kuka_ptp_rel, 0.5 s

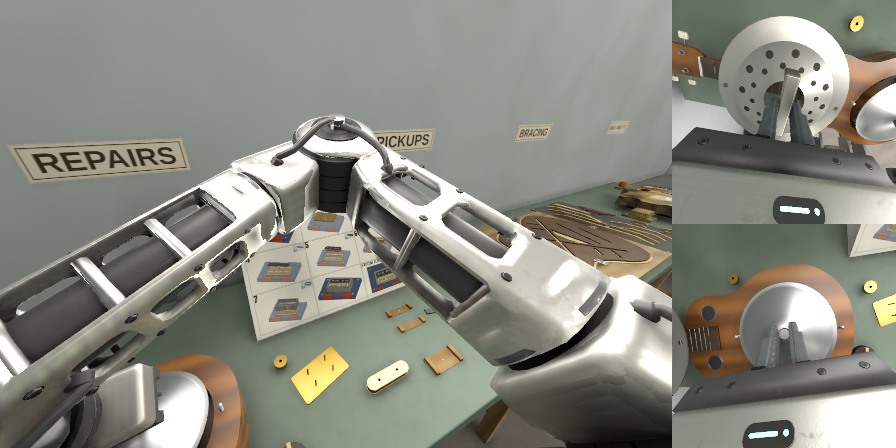R joints 110 -4 -98 111 -100 86 -63, 346 82 132, 47 -1 -88, -2 -100 0, 15. L joints 125 70 -113 114 -76 94 35, 377 316 171, 0 0 -100, -12 -99 0, 17. Torso joints 397. Base. Camera 117 -49 441, 75 -48 -45, -54 -84 0

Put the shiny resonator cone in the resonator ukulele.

R: PTP_REL {A1 -0.56, A2 0.03, A3 -0.70, A4 0.07, A5 -0.77, A6 -0.49, A7 0.08}
R: GRIP(9.8)
L: GRIP(0.4)
